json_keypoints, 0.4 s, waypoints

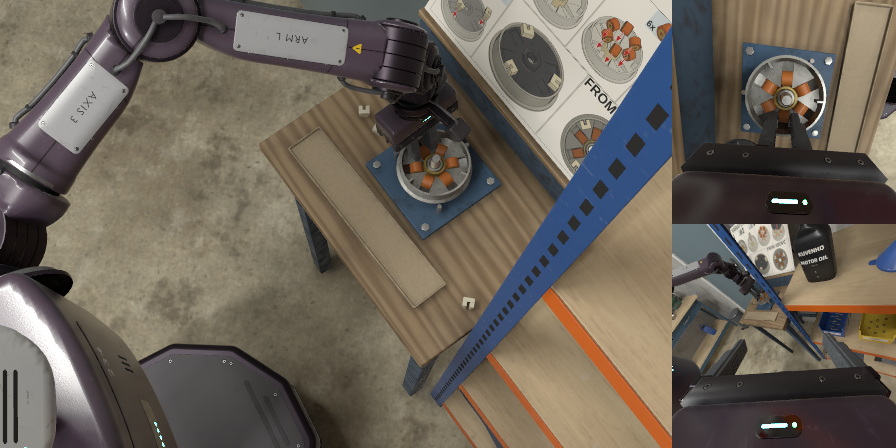R 348 -391 316, 52 69 -51, 54 -72 -43, 110. L 615 192 59, 3 -20 -98, -99 -16 0, 18. Base. Camera 332 -192 1291, 9 26 -96, 89 -46 -4
{"right": {"points": [286.1, -473.8, 377.0, 313.0, -344.2, 343.8, 383.1, -438.2, 287.8]}, "left": {"points": [611.5, 216.5, 176.3, 596.7, 189.0, 58.9, 634.1, 195.0, 58.8]}, "base": [0.0, 0.0, 0.000]}

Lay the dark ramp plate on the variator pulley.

{"right": {"points": [286.0, -473.7, 377.1, 312.9, -344.1, 343.9, 383.0, -438.2, 287.9]}, "left": {"points": [611.8, 216.7, 194.6, 597.0, 189.2, 77.2, 634.5, 195.4, 77.2]}}
